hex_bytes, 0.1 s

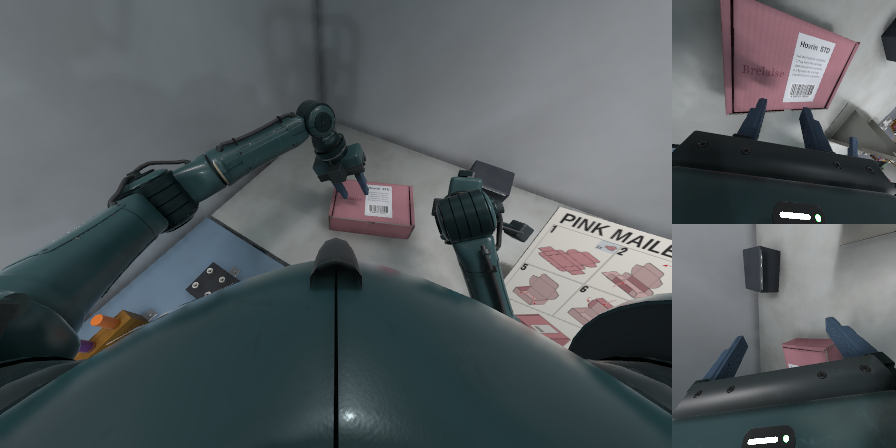R 264 382 305, 44 66 61, -9 71 -70, 110. L 48 433 394, 42 90 -7, 89 -43 -14, 47. Base. Head 0 56. Camera 568, 0 83 56, 100 0 0

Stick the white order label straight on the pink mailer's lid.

80080080080080080000A7F776575C7F87EE7F935A800800800800800
